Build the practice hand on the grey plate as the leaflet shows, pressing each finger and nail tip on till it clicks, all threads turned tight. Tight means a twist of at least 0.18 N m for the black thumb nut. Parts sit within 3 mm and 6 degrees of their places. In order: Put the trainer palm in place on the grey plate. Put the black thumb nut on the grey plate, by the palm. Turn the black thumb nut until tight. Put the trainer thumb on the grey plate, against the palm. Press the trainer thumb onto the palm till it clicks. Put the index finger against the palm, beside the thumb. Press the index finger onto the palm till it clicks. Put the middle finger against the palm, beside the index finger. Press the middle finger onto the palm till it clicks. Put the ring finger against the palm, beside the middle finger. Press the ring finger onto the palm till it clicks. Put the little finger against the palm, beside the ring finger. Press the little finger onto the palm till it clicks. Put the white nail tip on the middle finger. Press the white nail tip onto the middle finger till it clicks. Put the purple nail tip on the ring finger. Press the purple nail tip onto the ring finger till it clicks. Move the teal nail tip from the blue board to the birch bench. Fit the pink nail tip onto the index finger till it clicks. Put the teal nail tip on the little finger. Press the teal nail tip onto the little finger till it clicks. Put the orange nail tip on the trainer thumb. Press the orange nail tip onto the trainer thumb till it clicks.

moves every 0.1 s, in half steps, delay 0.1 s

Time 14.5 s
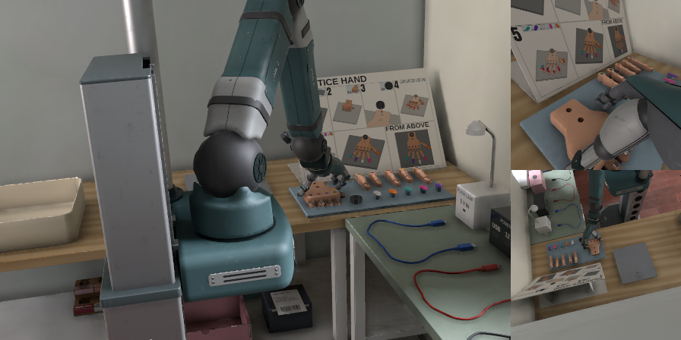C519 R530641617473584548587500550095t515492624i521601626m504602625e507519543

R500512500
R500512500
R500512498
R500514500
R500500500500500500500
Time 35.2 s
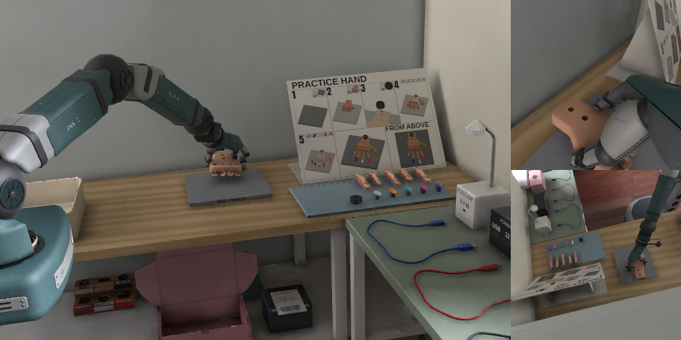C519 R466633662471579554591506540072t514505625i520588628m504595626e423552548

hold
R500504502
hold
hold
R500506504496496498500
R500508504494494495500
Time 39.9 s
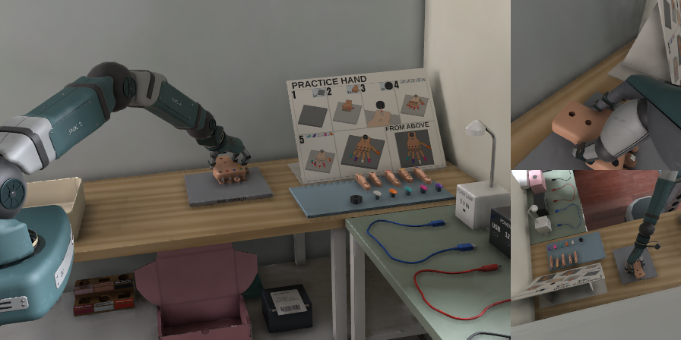C519 R467636663472580552590504542061t516514626i521584629m505594626e423556549

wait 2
R497504492
R495504488496500500500
R493504487494498501500
R493506487
R500496498500500500500
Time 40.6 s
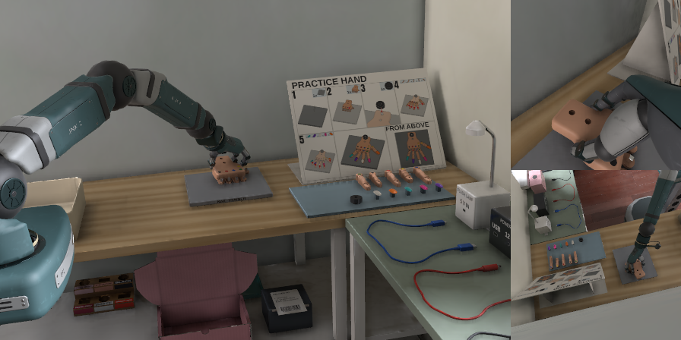C519 R467637663471581551590505543061t518515626i521586629m505595626e423555549

Rt500531493i499484500m499483498
hold
R498498496500500500500
hold
hold
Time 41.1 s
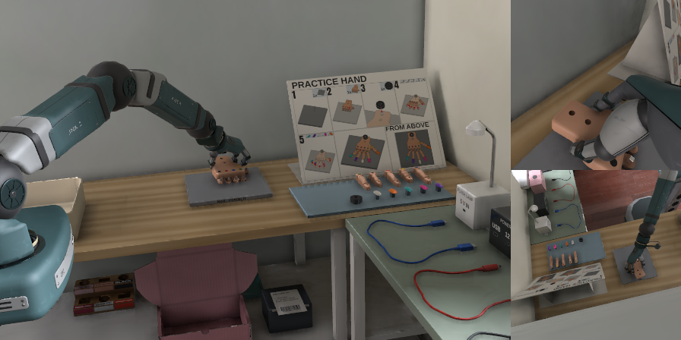C519 R467636663471580552590505542060t519514626i521584629m505594626e423556549

R500498498
R500498500
R498498500
R496498498
R496498496
R495498494
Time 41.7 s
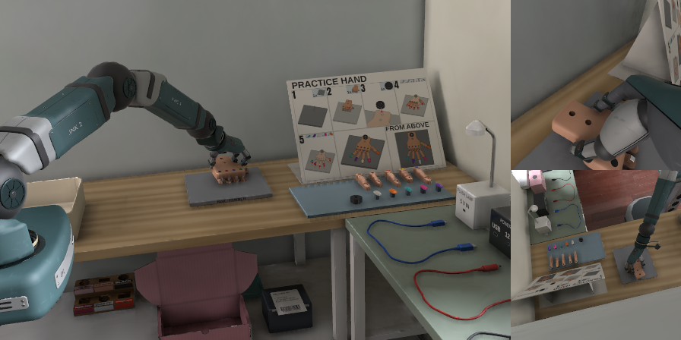C519 R467636663471580552590505542059t519515626i520584629m504594626e423556549

hold
R497498492t497531493i500486499m500485498
hold
R499496492
R499496494
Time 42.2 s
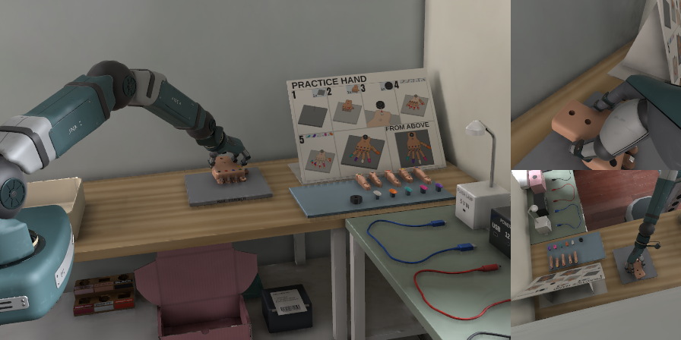C519 R467636663472580552590504542059t520515626i520584629m505594626e423555549

R501496494
R502498496
R502498498
Rt496531492i500487499
R500496498
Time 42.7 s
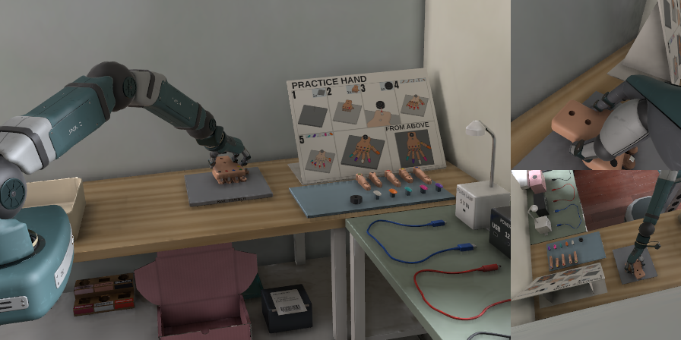C519 R467636663471581552590505542059t519515626i521584629m505594626e423556549

R500498498
R498498498
R498498496
R497498494
R499500494
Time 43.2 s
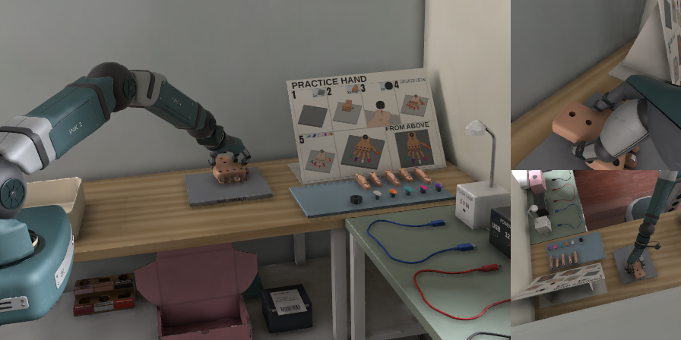C519 R467636664471580552590505542059t518515625i521584629m505594626e423556549

R499502494
hold
hold
R497500492
R495500488496498500500
R493500487
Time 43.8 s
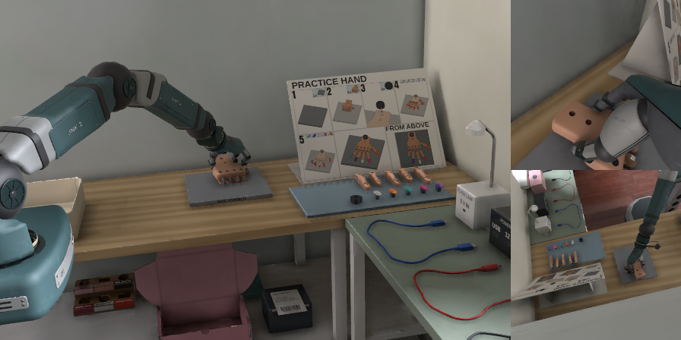C519 R467636663472580552590504542059t519515625i521585629m505594626e423555549

R495504488t496529493i500485499m499484498
R500496498500500500500
hold
hold
hold
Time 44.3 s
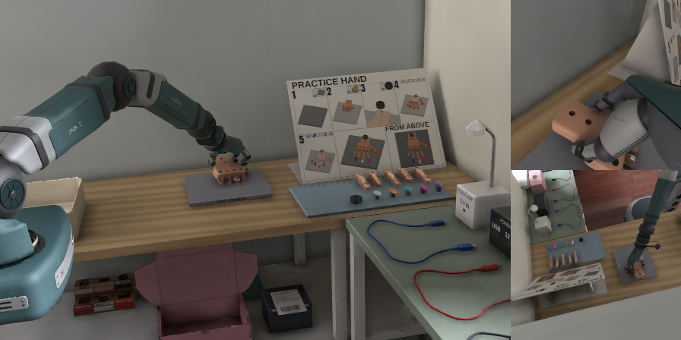C519 R467636663471581552590505543059t518515625i521585629m505594626e423556549

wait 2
R499496494
R499492494
R499488494
R499484494
R499480492
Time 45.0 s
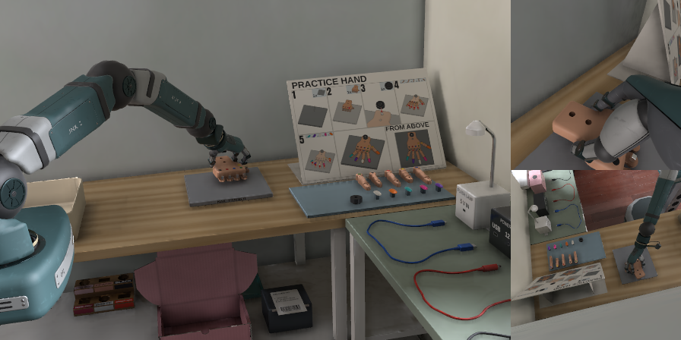C519 R467635663471581552590505543059t518516625i521585629m505594626e423555549

R497478490
R492480483498498498500i501486499
R486488475496496496500t500534489i501483496m500478497
R481496466492494497500t502535489i501481494
R478502456490492497500
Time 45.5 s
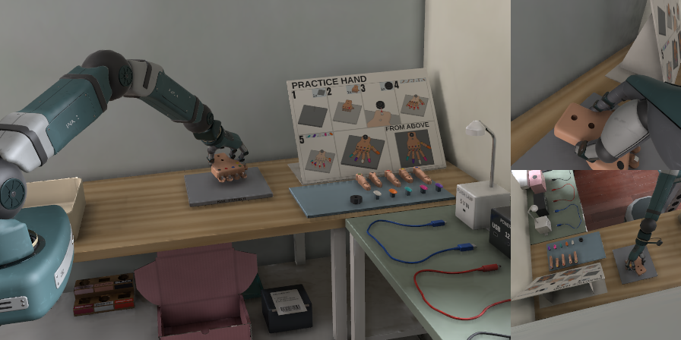C519 R465632658472583549589505545052t515518624i521581628m505590625e422548547

R478506454490492495500t503535489
R478512458490492495500
R483514465492494497500
R486514475494494499500
R493510487
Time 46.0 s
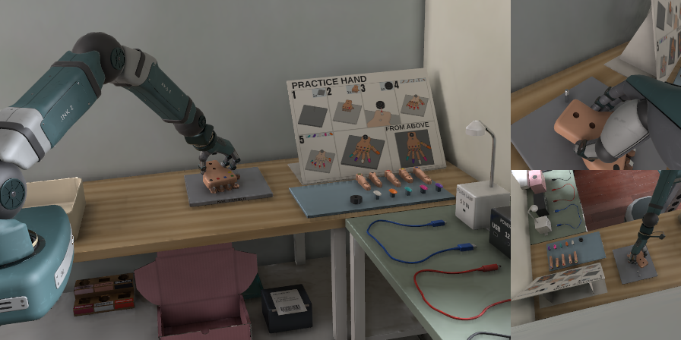C519 R460636648472587541587505550052t516518625i521581626m505589626e420540544

hold
hold
hold
R500500500t503535489i500481497
R500504500500500500500
R500508500
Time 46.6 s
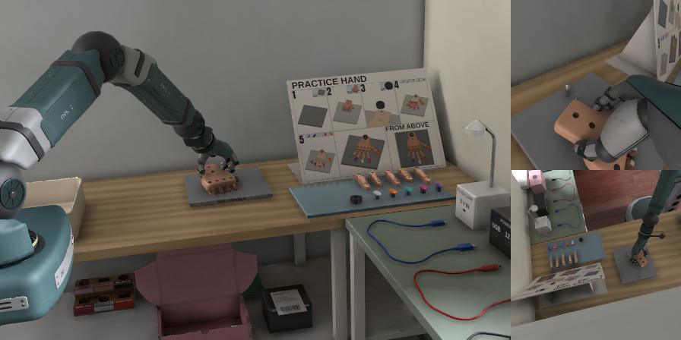C519 R460637648471587540586505550052t517518625i521581626m505589625e420541544

R500510500
R500510498
R500508498
R500508498
R498506500
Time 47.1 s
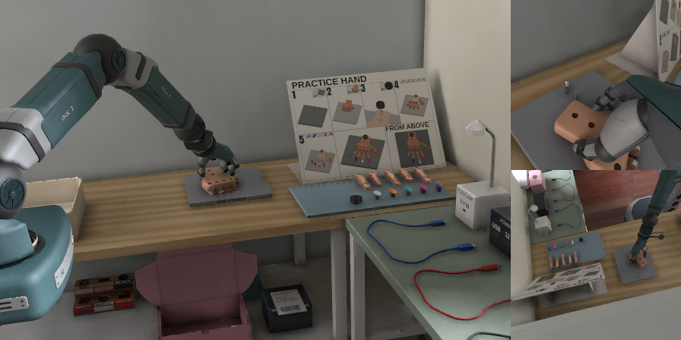C519 R460639648472587540586505550052t518518625i521581626m505588625e421542544

R498506500
R498506502
hold
R498502500
Rt502534488i501479496m498487497
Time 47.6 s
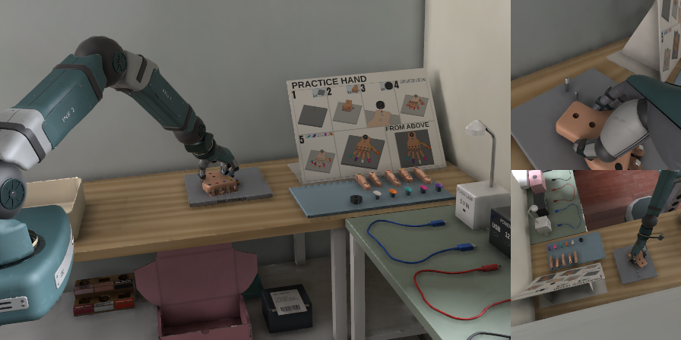C519 R460640648471587540586505550049t517519624i520582626m506583625e421543545

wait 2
R500500500
Rt502526493i501483498m499491498
Rt500509499i500494500m499497500
Rt500499500i500501500m500501500
Rt500497500i500503500m500503500
Rt500496500i500505500m500505500
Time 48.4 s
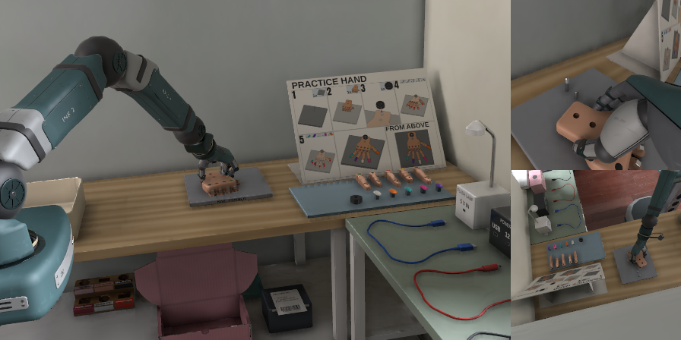C519 R460641648471587540586505550052t517517624i520584626m506585625e421543545

Rt499479499i501517499m499517499
Rt499472499i501521498m499520500
Rt498478499i501515499m499515500
Ri501504500m499505500
hold
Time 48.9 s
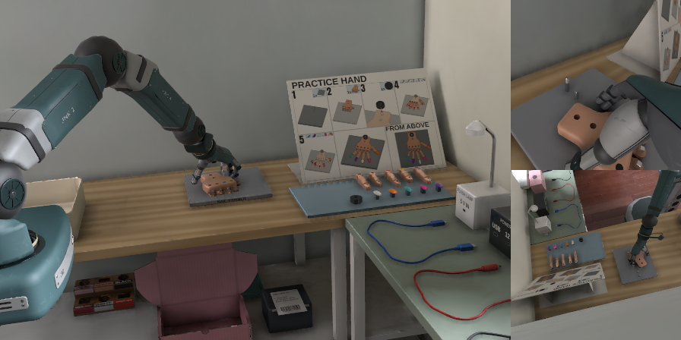C519 R460640648471587540586505550096t516490624i521606624m505605625e421543545

Rm499499500
R500496500
R500492500
R500482500
R500474498
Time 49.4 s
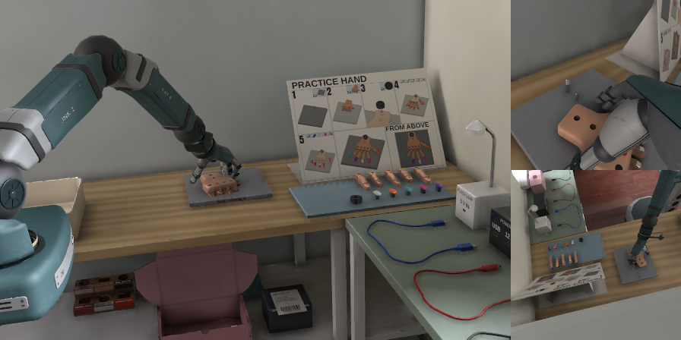C519 R460639648471587540586505550096t515489623i521604625m504605625e421542544

R505466490
R508466481
R514472473498500498500
R515482469498500498500
R510492477
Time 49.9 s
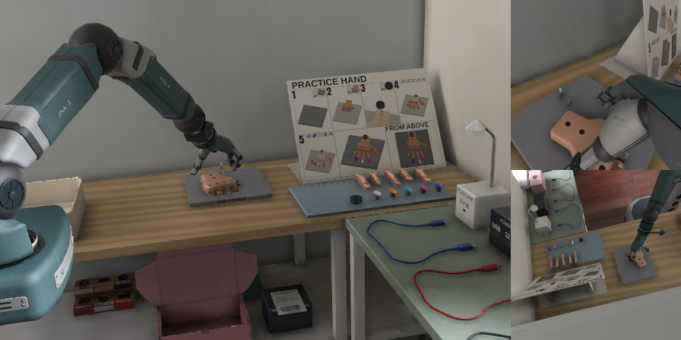C519 R462632643473588539587504550096t515489623i521604625m504605625e421535540

R503496492500500500500
hold
hold
R500502500498496496500i500498501
R498502502493490493500t500506501i500494501m500498500
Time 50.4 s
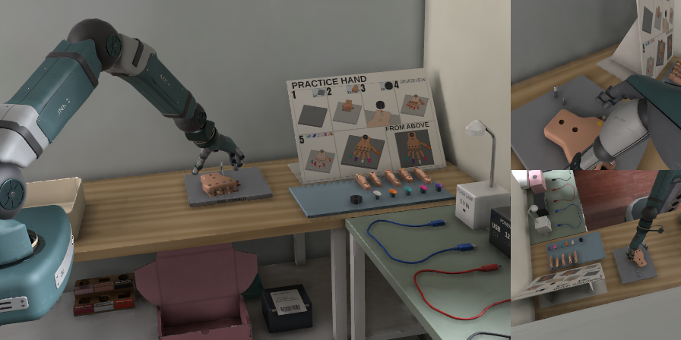C519 R463631642474588539586504550096t515489623i521604625m504605625e421535540

R498504502489484489500t500502501i500498501
R498506504489480487500m500498500
R496508504487478487500
R496510504487478487500
R498518502489480487500
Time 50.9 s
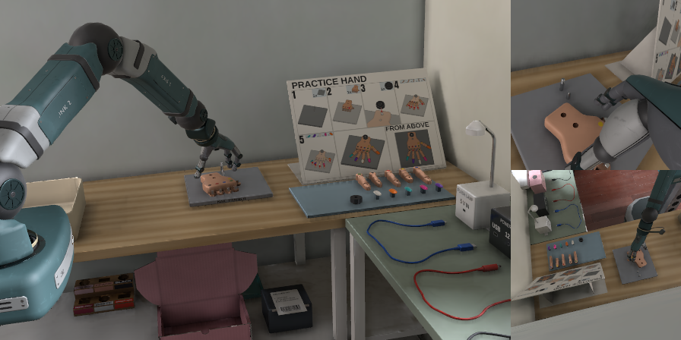C519 R462634642478594525577501564095t515491624i521600626m504602625e421537541

R498526502491482489500i500502499
R498530502
R498530500498496498500
R500524500
R500516500
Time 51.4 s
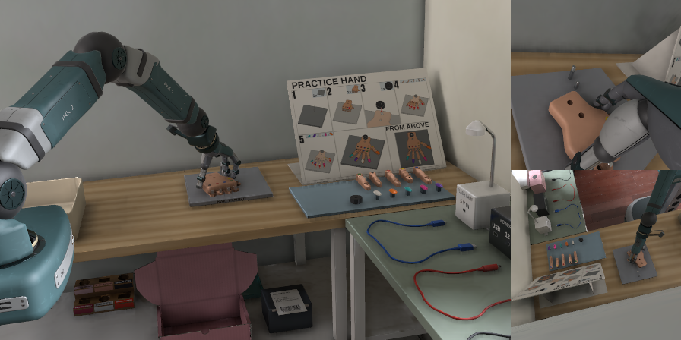C519 R462641642481596519571500570094t515491624i521598627m504602625e422541544

hold
hold
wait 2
Rt500506501i500502499m500495500
Ri500502499
Rt500505500m500495500
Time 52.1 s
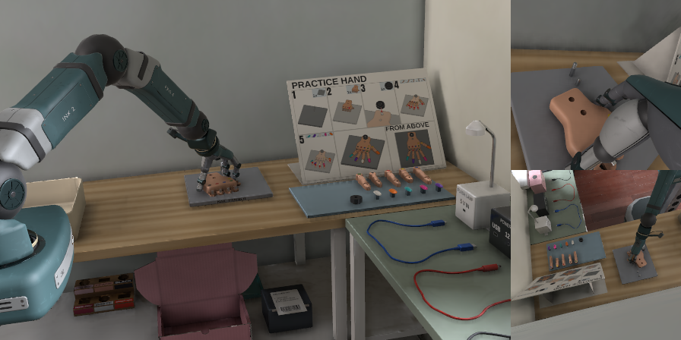C519 R462642642481596519571500570089t515494625i521597627m504600625e422542544

Rt500503499i500506498m500495500
Rt500503500i500508498m500499500
Rt500501500i500506498
Rt500506501i500501500m500498500
Rt500511501i500496501m500496500
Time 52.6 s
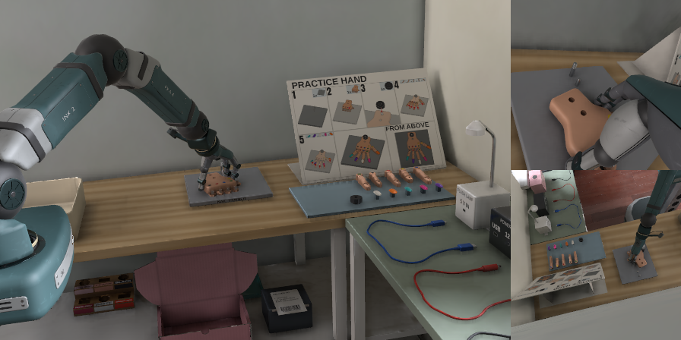C519 R462642642481596519571500570086t516498624i521600626m504597625e422542544

Rt500511502i500496501
Rt499510501i500496501m500493500
Rm500492500
Ri500498500
hold
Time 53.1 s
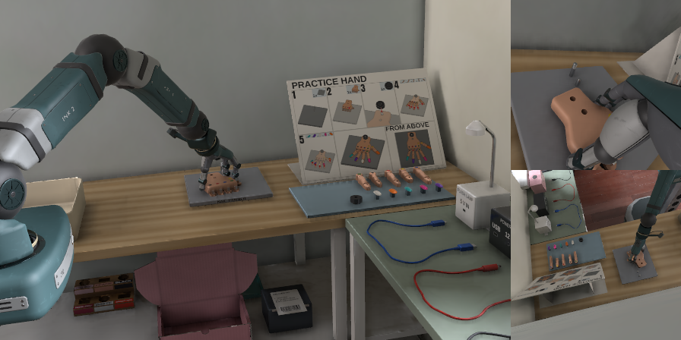C519 R462641642481596519571500570080t516502625i521595627m504598625e422542544

hold
R502500498502504502500
R502500498504508504500
R502500498507512507500
R502500496511514509500
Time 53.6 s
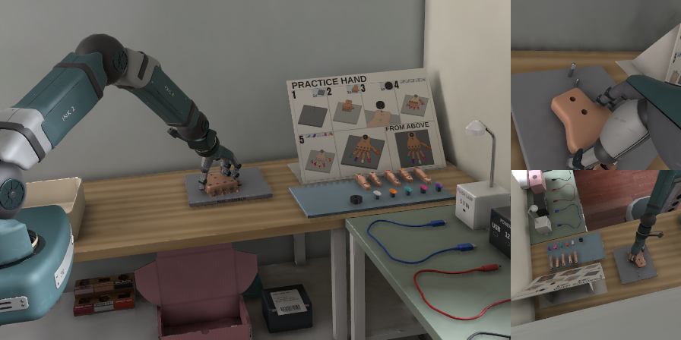C519 R462641642480596522574500567079t515502625i521594627m504598625e422542544

R502500496513518509500
R502500496515518511500
R502500496515518511500
R502500496515518511500
R500500496513516509500
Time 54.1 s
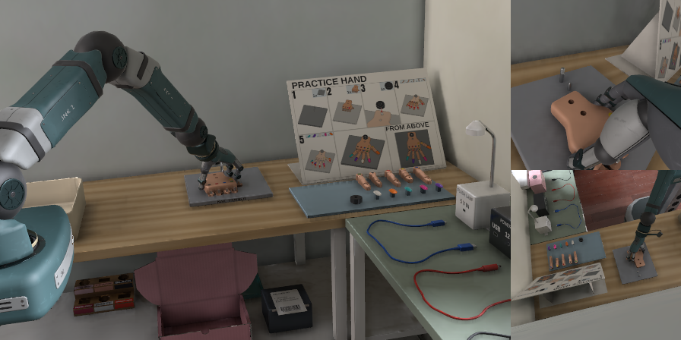C519 R462641642476590536583499555079t515502625i521594627m504598625e422540543

R500500496511512507500
R500500498
hold
hold
Rt501517500i499493501m501488500
Rt502528499i499485502m501484500
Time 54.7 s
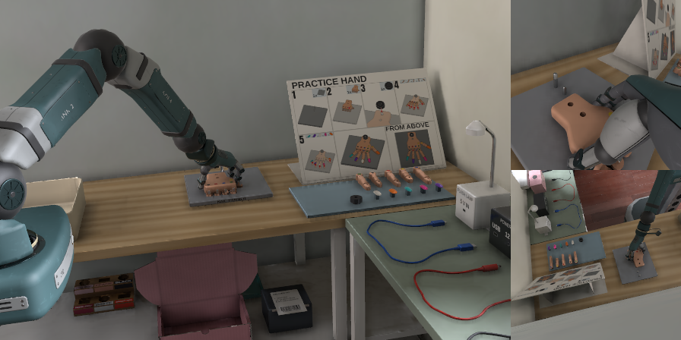C519 R463641642475587544587500550078t515503625i521593627m504598625e422540542

Rt502529498
Rt501529498i499487501m500483500
Rm500483499
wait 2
R500492500
R500480500
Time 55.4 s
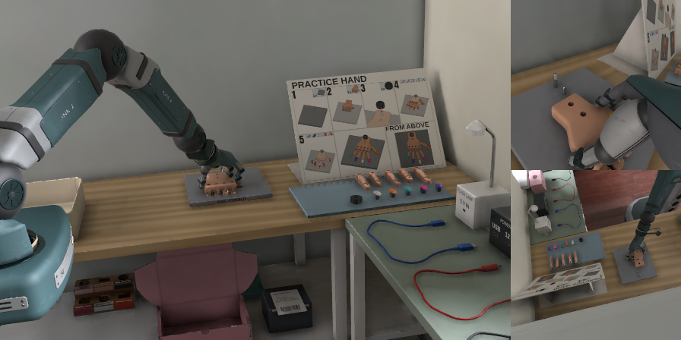C519 R463641642476587543587500550075t516504625i521591628m504598625e422539542

R500464500
R500456504
R504454520502500502500
R505460538
R507476554502502504500
